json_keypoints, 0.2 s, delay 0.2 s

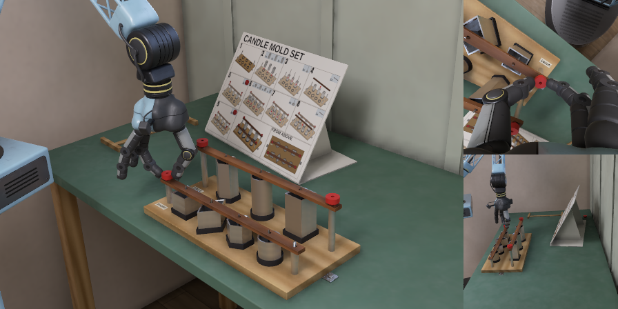R 372 -253 101, 1 0 -100, -22 98 0, 20, tips 0 -23 176, 30 94 176, 0 20 177, -30 96 176. Base. Camera -624 -1020 719, 77 47 -43, 50 -87 -5
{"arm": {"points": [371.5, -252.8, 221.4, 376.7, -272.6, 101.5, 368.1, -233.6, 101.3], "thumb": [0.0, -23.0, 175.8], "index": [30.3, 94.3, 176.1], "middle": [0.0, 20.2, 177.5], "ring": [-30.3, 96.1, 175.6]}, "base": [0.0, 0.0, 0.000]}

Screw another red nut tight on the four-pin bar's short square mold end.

{"arm": {"points": [371.3, -252.9, 222.3, 377.9, -273.1, 102.4, 366.8, -233.3, 102.2], "thumb": [0.0, -24.1, 175.8], "index": [30.3, 94.4, 176.0], "middle": [0.0, 21.3, 177.5], "ring": [-30.3, 97.0, 175.6]}, "base": [0.1, 0.0, 0.000]}
